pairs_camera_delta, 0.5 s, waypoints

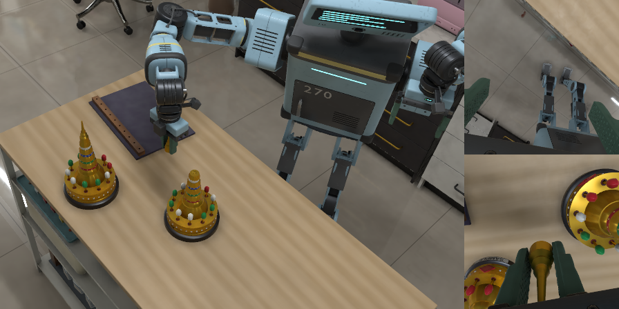R -184 -23 1593, -9 69 72, 72 54 -43, 24. L 475 -75 1417, -9 69 72, -94 -30 17, 110. Base. Camera 1356, 9 -69 -72

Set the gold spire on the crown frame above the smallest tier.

R: position x=+20 y=+43 z=-92 rotation rx=+1.9 ry=-17.2 rz=-17.7 grip=-24 | L: position x=+0 y=+1 z=+1 rotation rx=+0.1 ry=+0.0 rz=+0.0
